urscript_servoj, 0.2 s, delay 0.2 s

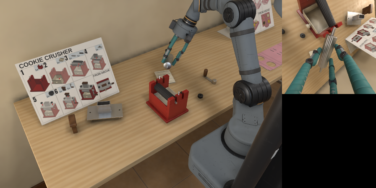R joints 52 -41 27 83 5 80 -55, 588 -71 192, 15 41 -90, -24 90 37, 54. Torso joints 770. Base. Camera -187 591 872, 62 -40 -67, -55 -83 -1
servoj([0.9026, -0.7241, 0.4770, 1.4522, 0.0888, 1.3940, -0.9651])
rq_move(147)
set_torso([0.770])
set_base([0.000, 0.000, 0.0000])

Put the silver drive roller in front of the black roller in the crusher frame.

servoj([1.0031, -0.8090, 0.4294, 1.5580, 0.1890, 1.4681, -1.3486])
rq_move(167)
set_base([0.000, 0.000, 0.0001])
